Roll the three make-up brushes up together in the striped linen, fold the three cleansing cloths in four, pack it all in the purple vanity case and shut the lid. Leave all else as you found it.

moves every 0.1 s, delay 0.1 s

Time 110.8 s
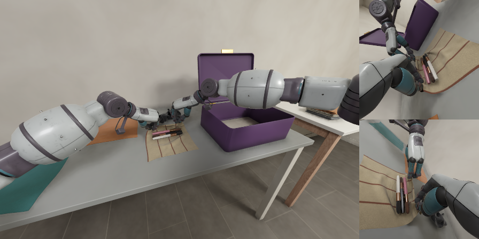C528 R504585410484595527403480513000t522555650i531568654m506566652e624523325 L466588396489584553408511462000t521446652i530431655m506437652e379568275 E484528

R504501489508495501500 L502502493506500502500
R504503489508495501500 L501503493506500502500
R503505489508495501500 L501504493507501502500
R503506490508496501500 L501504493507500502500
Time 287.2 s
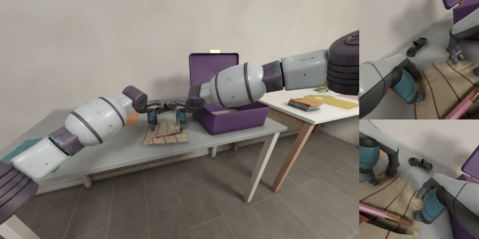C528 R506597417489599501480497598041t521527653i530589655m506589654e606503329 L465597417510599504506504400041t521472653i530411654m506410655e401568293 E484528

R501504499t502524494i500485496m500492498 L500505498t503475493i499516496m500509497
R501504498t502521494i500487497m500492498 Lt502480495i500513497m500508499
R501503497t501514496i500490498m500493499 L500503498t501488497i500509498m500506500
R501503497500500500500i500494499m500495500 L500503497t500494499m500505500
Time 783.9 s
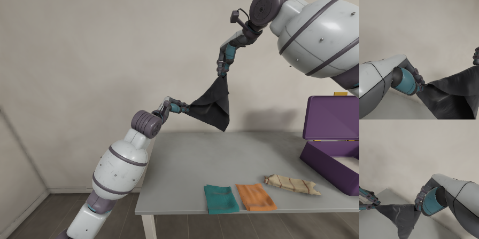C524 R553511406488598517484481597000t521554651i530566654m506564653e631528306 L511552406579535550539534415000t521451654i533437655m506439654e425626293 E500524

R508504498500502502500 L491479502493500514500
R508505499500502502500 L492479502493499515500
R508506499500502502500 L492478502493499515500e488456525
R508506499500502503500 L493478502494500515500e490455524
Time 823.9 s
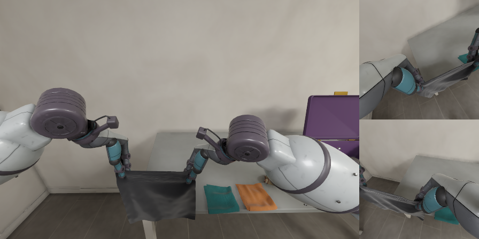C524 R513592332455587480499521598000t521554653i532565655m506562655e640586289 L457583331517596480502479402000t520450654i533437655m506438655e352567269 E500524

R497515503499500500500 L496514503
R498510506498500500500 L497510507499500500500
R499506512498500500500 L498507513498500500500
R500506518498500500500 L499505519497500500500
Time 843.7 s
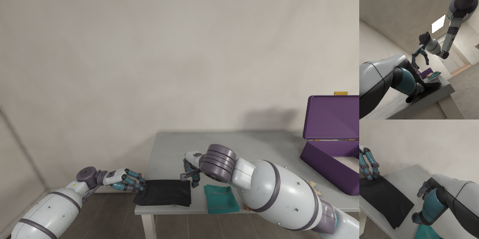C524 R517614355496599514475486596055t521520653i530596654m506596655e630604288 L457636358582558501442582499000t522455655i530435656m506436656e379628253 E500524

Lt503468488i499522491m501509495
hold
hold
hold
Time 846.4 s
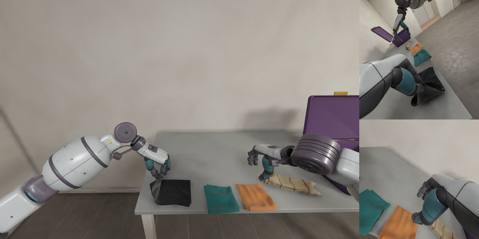C524 R592607359500599514496486599055t521520653i530596654m506596655e672571243 L483617358503600500400503498000t521453654i527436655m506438655e377596286 E500524

R526500500 L521502501500500515500
R518500500500501500500 L521503500500500515500
R510500500 L520504500500500514500
L520505500500500514500
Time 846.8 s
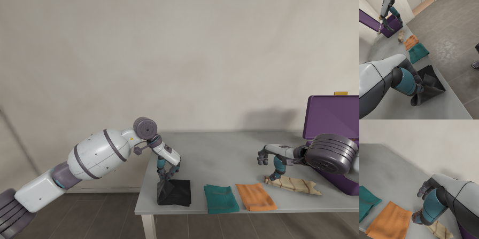C524 R602607359500599513498487599055t521520653i530596654m506596655e675564236 L491618358481598499402481498000t521453654i527436655m506438655e387591298 E500524

L519507501500500515500
L519507501500500515500
L519509500500500515500
L518511500501500514500
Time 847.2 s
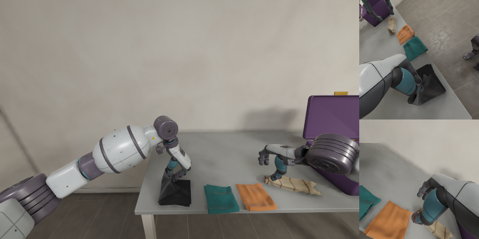C524 R602607359500599513498487599055t521520653i530596654m506596655e675563235 L498621359460592499408460498000t521453654i527436655m506438655e400587308 E500524

L518513500501500514500
L517514500500500515500
L518515500500500515500
L518517500500500514500
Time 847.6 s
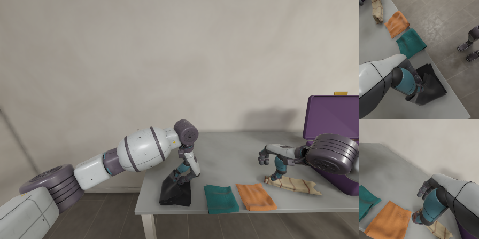C524 R602607359500599513498487599055t521520653i530596654m506596655e675563235 L505626359441581498419441498000t521453654i527436655m506438655e414585315 E500524

L517518500500500513500
L515517500500500511500
L512515499500501509500
L508512500501501506500
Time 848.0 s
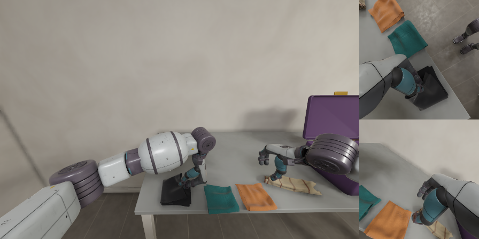C524 R602607359500599513498487599055t521520653i530596654m506596655e675563235 L510633359428569498431428499000t521453654i527436655m506438655e428584320 E500524

L504506500501500503500
hold
L500500500500500500500
hold
L500500500
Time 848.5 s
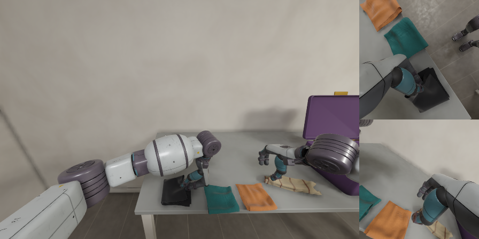C524 R602607359500599514498486599055t521520653i530596654m506596655e675563235 L512635359425566499434425499000t521453654i527436655m506438655e433584321 E500524

hold
L502500499
L505500498
L507500498e505495503
L507500499t504470488i502521491e504491504
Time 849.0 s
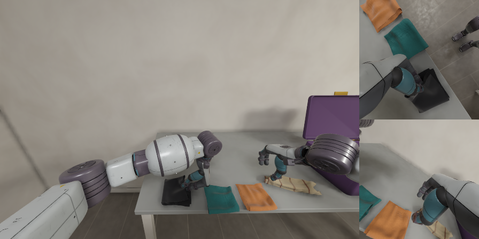C524 R602607359500599514498486599055t521520653i530596654m506596655e675563235 L513635358425566499434425499000t521453654i527436655m506438655e434584321 E500524

Lt503478492i502513495m500503497e502492503
L500498500t501487496i502504499m500501499
L497497500t500498499i501496500m500495500
L497497500t500497499i501499499m500498500
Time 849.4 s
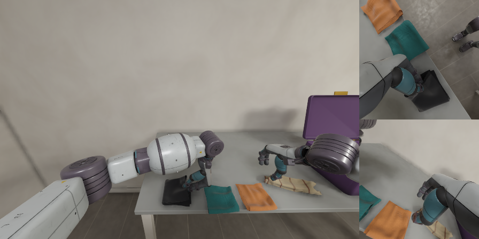C524 R602607359500599514498486599055t521520653i530596654m506596655e675563235 L514635358425566499434425499000t522452654i529433656m506436654e434581322 E500524

L497497500t500500499i501497499m500495500
L497496500t500499499i500501498m500498500
L497496500t499503500i500498498m501495500
L497497499t499508500i500493498m500494500
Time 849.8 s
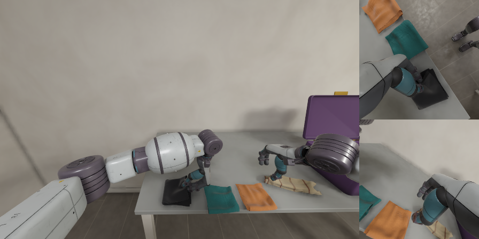C524 R602607359500599514498486599055t521520653i530596654m506596655e675563235 L513633358425566499434425499000t522452653i530431654m506431655e433581322 E500524

Lt500512500i500489499m500492500
L500499500t500502500i500498501m500499500
L503499501500500501500t500501500i500499502m500499500
L507499500500500502500t500503500i500498501m500496500
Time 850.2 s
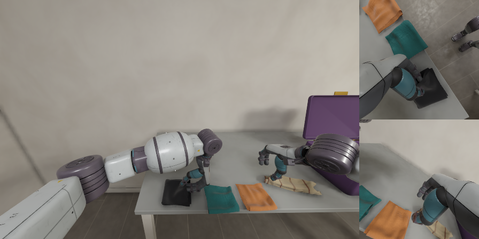C524 R602607359500599514498486599055t521520653i530596654m506596655e675563235 L513633358425566499434425499015t521460653i530424654m506425655e433580322 E500524

L512500500500500502500t500508500i500493500m500492500e514490505
L515499500500500503500t500509500i500491500m500491500e517480508
L514498500500500503500e517480508
L513500499500500503500e516486505
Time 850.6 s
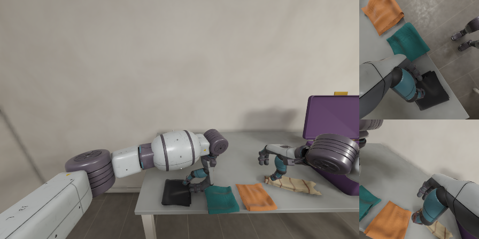C524 R602607359500599514498486599055t521520653i530596654m506596655e675563235 L517632358422562499438422499030t521467653i530417654m506417655e438576324 E500524

L510500500e513488504
L508498501e508489503
L504495500500500497500t500504500i500497500m500496500e498493502
L502490500500500493500t500508500i500493500m500493500
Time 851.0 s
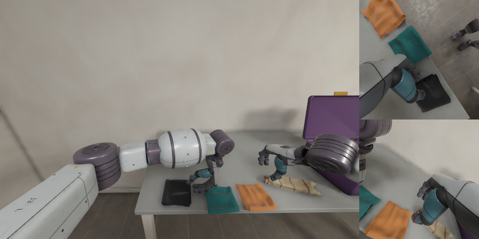C524 R602607359500599514498486599055t521520653i530596654m506596655e675563235 L521632358421561499439421499033t521469653i530415655m506415655e443571326 E500524

L500484500500500488500
L499480500500500485500m500496500
L498482500500500483500
L497487500500500483500
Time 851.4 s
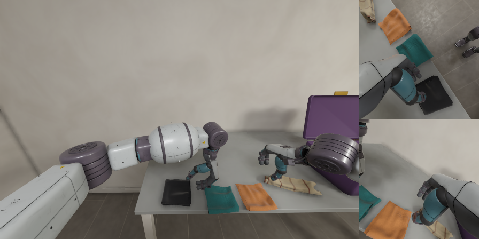C524 R602607359500599514498486599055t521520653i530596654m506596655e675563235 L522625358433574499426433498048t521476653i530408655m506408655e436569326 E500524

L496492500500500484500t501504500i500496500m500496500
L495496501500500484500t501505500i500495500m500495500
L492499501499500484500
L489500500499500484500
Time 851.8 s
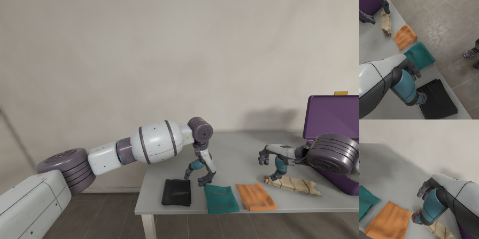C524 R602607359500599514498486599055t521520653i530596654m506596655e675563235 L522622358453588500412453498056t522480653i530404655m506404655e422574322 E500524

L486500500500500484500t500501500
L483500501500500483500
L481500501500500483500
L479500501500500484500
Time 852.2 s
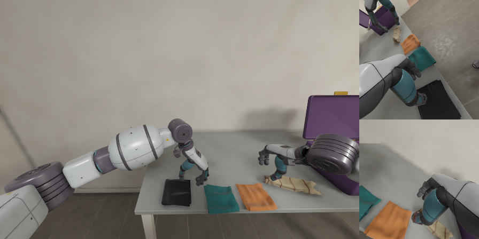C524 R602607359500599514498486599055t521520653i530596654m506596655e675563235 L516623359475597500403475499058t522481653i530403655m506403655e408581314 E500524

L479501501500500486500
L481501501500500488500
L485501501500500490500
L489501501499500493500
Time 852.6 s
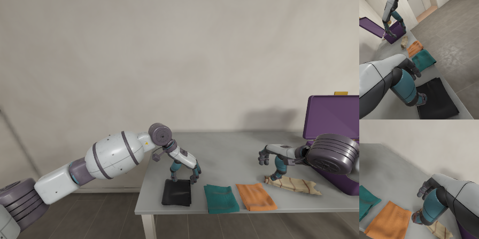C524 R602607359500599514498486599055t521520653i530596654m506596655e676563235 L509623359495600500400495498058t522481653i530403655m506403655e394588304 E500524

L494501501499500496500
L498501500
hold
hold
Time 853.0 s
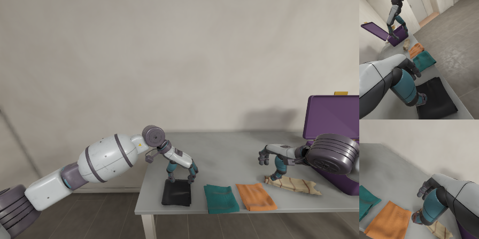C524 R602607359500599514498486599055t521520653i530596654m506596655e675563235 L507623359500600500400500498058t522481653i530403655m506403655e390590300 E500524

R495506498499500500500t501498500i500501500m500501500 L498503500
R489513497498500500500 L496506499
R485521496496500500500 L495510499
R484525496495500500500 L495512499
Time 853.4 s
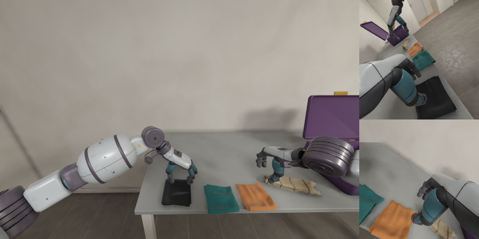C524 R599610358500599512498488599058t522519653i530596654m506597655e675565236 L506625359500600500400500498058t522481653i530403655m506403655e389591300 E500524

R485528496494500500500 L497513499e496502496
R488529497494500500500 L498513499501500500500
R493530498495500500500 L499513500
R497530499497500500500e496510504 L500513500500500501500
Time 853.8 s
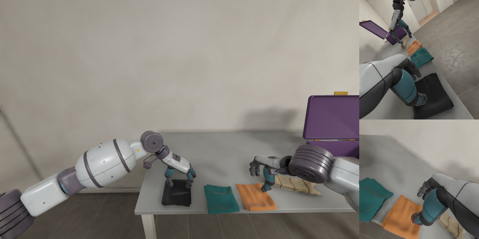C524 R593622356500600503498497600058t522519653i530597654m505597655e672573241 L505630358500600500400500498058t522481653i530403655m506403655e388592298 E500524

R500527501498500500500e498507501 L501511500
R500524501e497508501 L501510500
R500520500499500500500e498507500 L500509500
R500515500e498505501 L499507500
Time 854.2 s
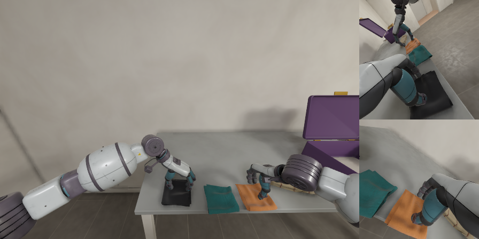C524 R593634356500600500498500600058t522519653i530597654m505597655e670577242 L505635358499600500400499498058t522481653i530403655m506403655e388594297 E500524

R500508500
L500501500
hold
hold
hold
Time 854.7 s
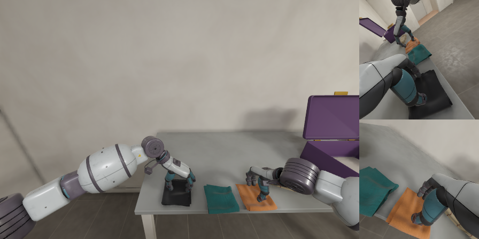C524 R593636356500600500498500600058t522519653i530597654m505597655e670578242 L505636358499600500400499498058t522481653i530403655m506403655e388595297 E500524

R500503500 L500503500
R500505500 L500505500
R500507500 L500506500
R500506500 L500506500
R500506500 L500506500
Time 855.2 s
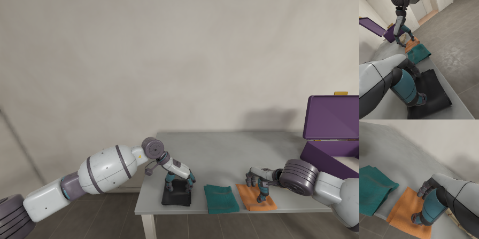C524 R593638356500600500498500600058t522519653i530597654m505597655e670579242 L505638358499600500400499498058t522481653i530403655m506403655e388595297 E500524

R500505500 L500505500
R500504500 L500504500
R500504500 L500503500
R500504500 L500503500
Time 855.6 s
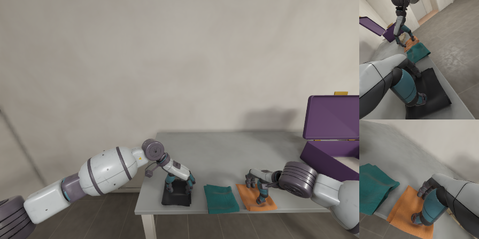C524 R593640356500600500498500600058t522518653i530597654m506597655e670580242 L505640358499600500400499498058t522481653i530403655m506403655e389596296 E500524

Ri500501500 L500503500
Li499500500
R500503500499500500500t500501500
Ri499501501
Rm501501500
Li500499500
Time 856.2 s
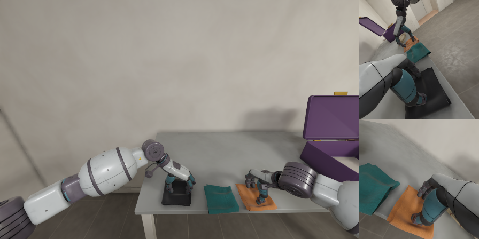C524 R593641356500600500498500600058t522519653i530597655m506597654e670580242 L505641359500600500400500498058t521481653i529403655m506403654e389597296 E500524

Ri500501500
Rt499501500
Rt499500500i500502500 Lm500499500
L497503500
R500503500500500500500m500501501 L493503500499500500500t500501500i500498500m500498500
L490503501
R500503500501500500500t500499500i500503500 L488503501
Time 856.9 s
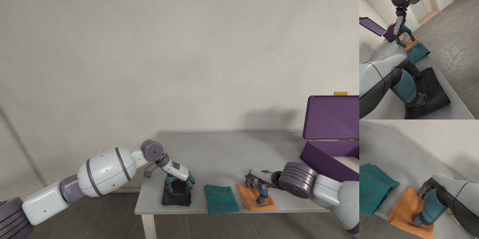C524 R593641356500600501498499600058t521519653i529597655m506598654e670580242 L503641358500600500400500498060t521481653i530401655m506401654e388597295 E500524

Rm499501500 L488503501m501500500
Rt500498500m499502500 L487503500t500502500
R500503500 L487503500
R500503499i501502499m500502500 L486503501t500503500
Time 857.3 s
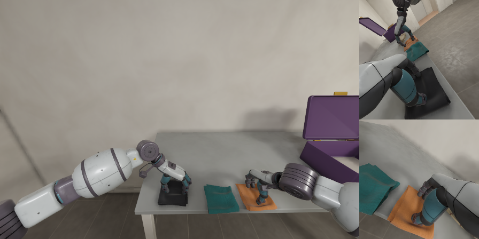C524 R593641356500600502498498600060t521518653i529599655m506598654e670580241 L499641358500600500400500498061t521481653i530400655m506400654e385596293 E500524

R500503498t500497500 L485503501i501500500
R500503498m500502500 L484503501500500501500t500502500
R500503498 L484503500m499501500
R501503497t501496500 L484503500t500502500m499500500
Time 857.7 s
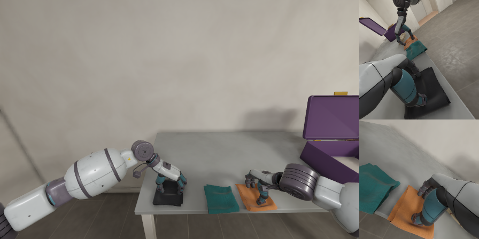C524 R593641355500600502498498600062t521518653i530601654m505600654e670580241 L493641358501600500400501499063t521483653i530400655m506400654e381596291 E500524

R501503497i500500501 L484503501i500499500
R500503497t501495501m501500501 L484503501t500503500
R500503497 L484503501i499499500m500500501
R500503497t500495500i499501500 L483503501t500504500i499499500m500500501
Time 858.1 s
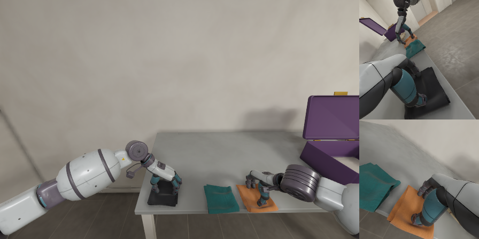C524 R593641354500600502498498600063t522517653i530601655m506601654e671579240 L487641358501600500400501499064t521484653i530400654m506399654e377595288 E500524

R500504497t500495500i499501500 L483503500m500500501
R499504497t500494500m500501500 L484503500t500504500i500498500
R499503497500500500500 L484503501
R500504496i500501500 L484503501t500505500i500497500m500499500
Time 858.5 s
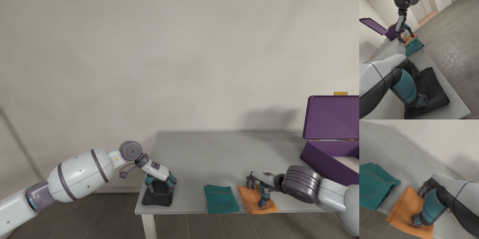C524 R593641353500600502498498600065t522516653i529601655m506601655e671578239 L481641358501600500400501499065t522485653i529400654m506398655e374594284 E500524

R500504496t500495500 L485503501
R500503497t500495500i500502500m499502500 L485503500i500496500
R500503497 L486503500t499506501
Rt500495500 L486503500i501495501
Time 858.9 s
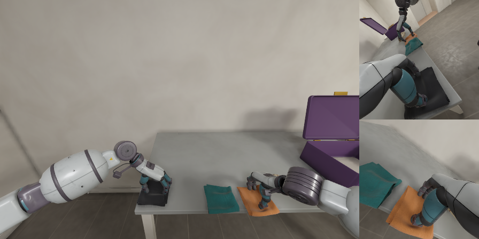C524 R593641352500600502498498600066t522514653i529601655m506601655e671577239 L475641358501600500400501499066t522485653i529399654m505397654e371593282 E500524

R500504498 L487503501t499507501
R501503498i501501500m500501500 L487503501t499508500m501499501
R501503498 L489503500i500494500
R500503498 L490503500t499509499
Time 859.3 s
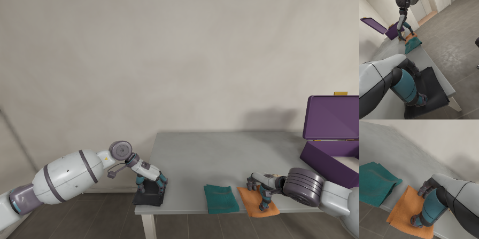C524 R593641351500600502498498600070t521512653i530602655m505602655e672577238 L470641358501600500400501499066t522484654i530399655m506397655e368592280 E500524

Rt500503500i500498500m500499500 Lt499510499m500499500
R500503499t500509500i500495500m500497500 Lt499511499i500493499
Rt501515499i499491499m500495499
Rt501516498i499490499m500494499 Lt499511499
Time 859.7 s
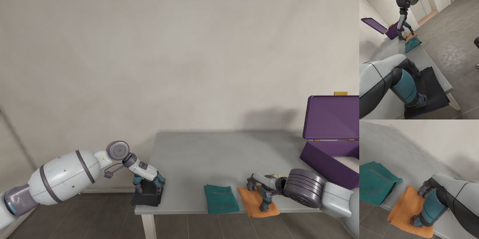C524 R593641350500600502498498600069t521513653i530602655m506603654e672577238 L468641358501600500400501499067t521485653i530399655m506396655e367591278 E500524

Rt501511499m500495500 Li500492500
Rt500507499i500497500m500496500 Lt499511499
Rt500502500i500498500m500496500 Li501491500
Rt500501500i500499500
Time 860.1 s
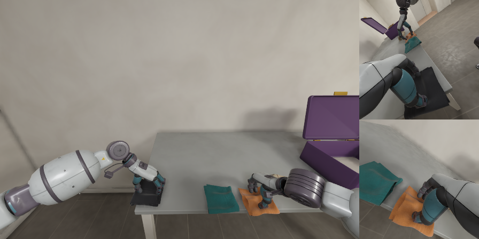C524 R593641350500600502498498600051t522524652i529593654m506596654e672577238 L468641358501600500400501499068t522486653i530399654m506396654e367592278 E500524

Rt500500501m500498501 Lt499512500i501491500m499500500
hold
R500502501i501500501 L499502501t499506500i500496500m500501500
R500496500501500500500t500498500i501502501m500501500 L498496501500500500500t500501500i500501500
R500489499502500500500 L497488501500500498500t500492500i500507500m500504500
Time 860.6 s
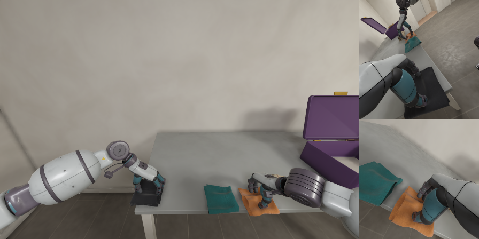C524 R593640350500600502498498600049t522523653i530592654m506594654e672577238 L468641358501600500400501499067t522486653i530399654m506397654e367591278 E500524

R500483497504500500500t500494500i500506500m500505500 L496482500500500495500t501481498i500514499m500507499
R500481495506500499500m500505500 L495481500499500493500t501475497i500517498m500509499
R500484493509500499500 L493485500500500491500t500505500i500495500m500500501
R500490493508500500500 L493490500500499492500i500489501m500497501
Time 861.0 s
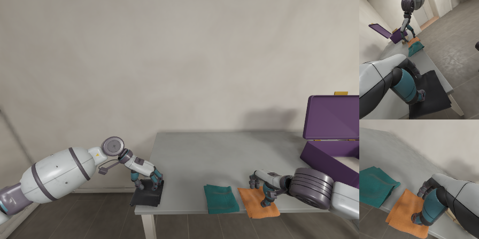C524 R593633349501600509498491600060t522518653i530598655m506598654e674573235 L466634358509600500400509499037t522467651i530414653m506405653e365590276 E500524

Rt500499500
R500500499 L499499500500500499500
hold
hold
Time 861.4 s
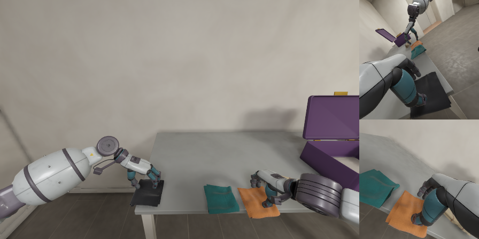C524 R593632348500599514498486599062t521517653i530599655m506599654e675569232 L465632358514599500401514498062t522483653i530401654m506401655e363590274 E500524

hold
R500497495503500500500t500498500i500502500m500502500 L496497500500500498500t500501500i500498500m500498500
R500495491505500500500 L491495500500500495500
R500494486508500500500m500501500 L487494499500500492500
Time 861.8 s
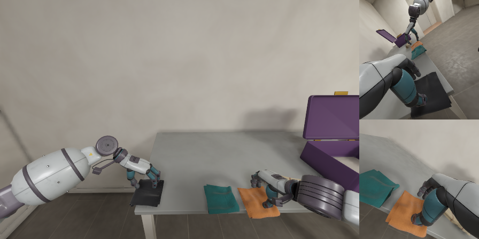C524 R593631347500599517498483599063t521516653i530600655m506600654e675568231 L464631358516599500401516498063t522484653i530400654m506400655e363590273 E500524

R500493483510500500500 L485494499500500490500
R500493483511500500500 L484494500500500489500
R500494484511500500500 L484494500500500489500
R500497484511500500500 L485496500500500489500
